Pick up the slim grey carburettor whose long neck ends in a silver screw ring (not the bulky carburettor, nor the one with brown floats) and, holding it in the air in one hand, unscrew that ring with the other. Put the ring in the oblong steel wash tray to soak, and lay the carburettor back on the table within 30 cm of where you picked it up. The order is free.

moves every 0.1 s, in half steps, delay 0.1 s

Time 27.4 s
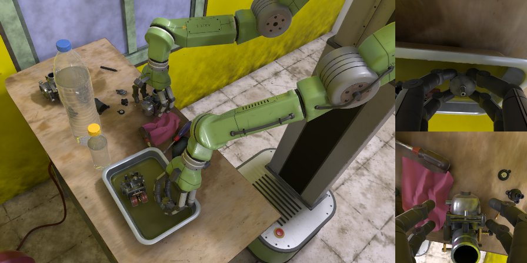C551 R478696435489598487419499558077t518454646i518548647m482547647r482451647e560619455 L496699349464589470564500423023t520520645i518482645m482481645r482520646e584603375

Rr500502500 Lt498504501i500494501m500495501r500505501
Lt499500500i500499500m500499500r500501500
hold
hold
hold
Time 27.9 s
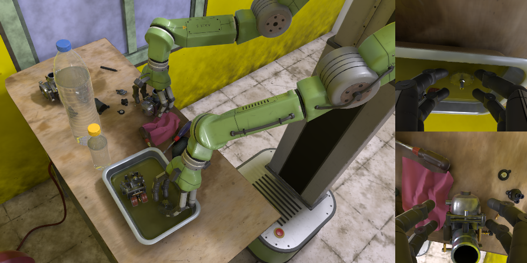C551 R478696435489598487419499558076t518454646i518547647m482546647r482454647e560619455 L496699349464589470564500423036t518526647i518474647m482474647r482526647e584603375

hold
hold
hold
L504496501
hold
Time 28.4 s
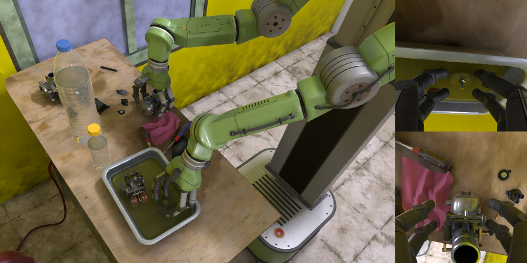C551 R478696435489598487419499558076t518454646i518547647m482546647r482454647e560619455 L496699349464589470564500423036t518526647i518474647m482474647r482526647e584604375

hold
hold
R503488499 L504488501
R504476501 L504474501
R506454502 L508450502
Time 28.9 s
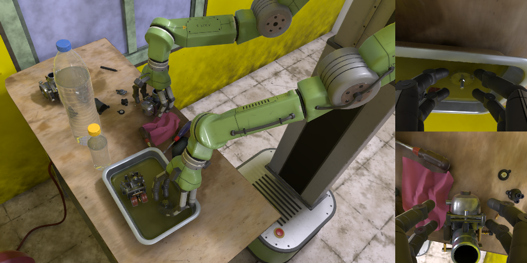C551 R478695435489598487419499558076t518454646i518547647m482546647r482454647e560618455 L496698349464589470564500423036t518526647i518474647m482474647r482526647e587606376

R507434504t500496500i500503500m500503500r500497500 L510426503t500502500i500498500m500498500r500502500
R508416507t500493500i500506500m500507500r500493500 L511406506t500508500i500492500m500492500r500508500
R508410507i500506500 L510398507t500513500i500487500m500487500r500513500
R507422504500500500500m500504500 L508412507t500515500i500485500m500485500r500515500
R505442504e500480500 L507436504e504502501
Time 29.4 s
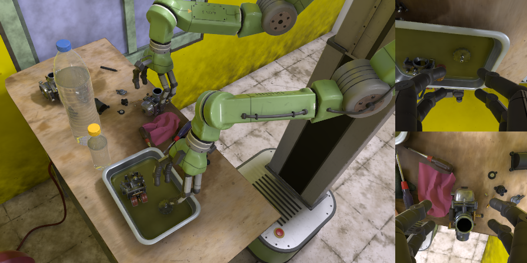C551 R479677436488598486419498558088t518448647i518552647m482552647r482448647e563616456 L498677350464588470564500423054t518536647i518465647m482465647r482535647e597612377

R502468501e498482499 L504466501e500502500
hold
hold
hold
hold
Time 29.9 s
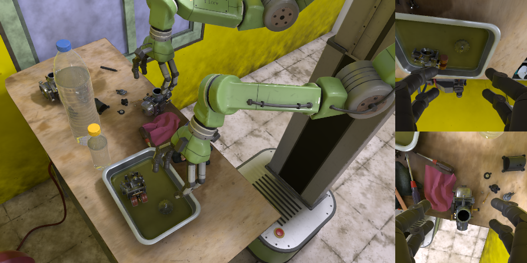C551 R479671436489598487419499558089t518447646i518552647m482553647r482447647e563614456 L498671351464589470564500423070t518543647i518457647m482457647r482543647e598613377

R504498501
hold
hold
hold
hold
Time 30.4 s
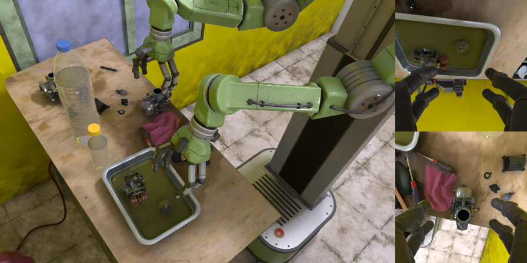C551 R480671436489598486419499558089t518447646i518552647m482553647r482447647e563614456 L498671351464589470564500423070t518543647i518457647m482457647r482543647e598613377

hold
hold
hold
hold
hold
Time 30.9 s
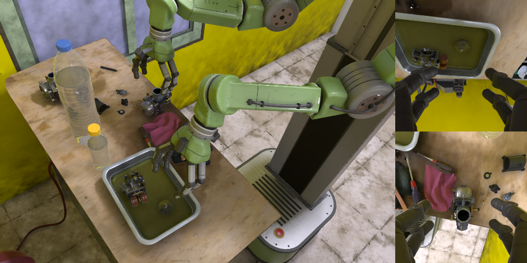C551 R480671436489598487419499558089t518447646i518552647m482553647r482447647e563614456 L498671351464589470564500423070t518543647i518457647m482457647r482543647e598613377

hold
hold
hold
hold
hold
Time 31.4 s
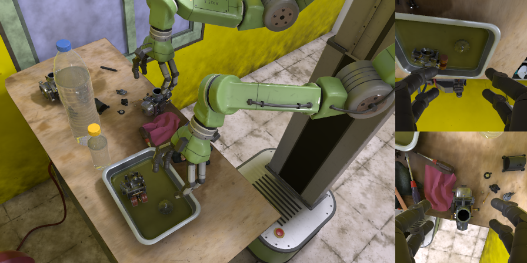C551 R480671436489598486419499558089t518447646i518552647m482553647r482447647e563614456 L498671351464589470564500423070t518543647i518457647m482457647r482543647e598613377

done
